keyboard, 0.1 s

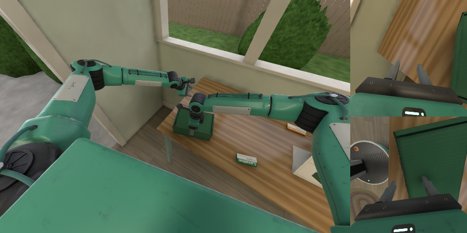R 104 585 368, 0 100 0, 26 0 97, 72. L 107 533 628, 59 71 38, -18 58 -80, 48. Base. Camera 685, 0 79 61, 100 0 0

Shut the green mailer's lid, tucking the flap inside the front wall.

R> d4 r14 s5 x1 L> d1 r4 w6 i6 l1
